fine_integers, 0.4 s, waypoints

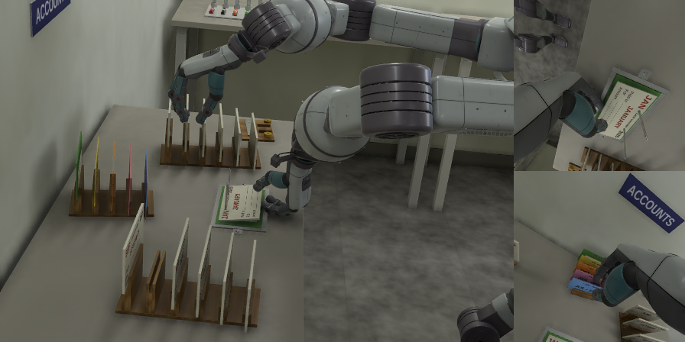R 873 6 253, 13 1 -99, 99 0 13, 14, tips 21 41 153, 34 75 155, 9 76 154. L 700 -53 42, 65 -60 -47, 53 -9 84, 23, tips 22 -37 153, 31 -81 154, 6 -80 154. Base. Camera 710 1671 907, 1 -91 -42, -100 -5 8
87345,568,25306,21616,21539,1528,1440,2109,4064,15323,3375,7521,15474,871,7568,15408,69956,-5349,4168,17585,11009,3210,2316,2179,-3673,15312,3053,-8080,15385,585,-7976,15391,0,0,0

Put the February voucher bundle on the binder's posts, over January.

86697,2637,24840,21583,21499,1586,1440,2109,4025,15330,3396,7562,15473,871,7562,15412,66969,-5271,5057,17530,10881,3362,2286,2167,-3599,15302,2994,-7939,15487,596,-7958,15408,-1,10,-3
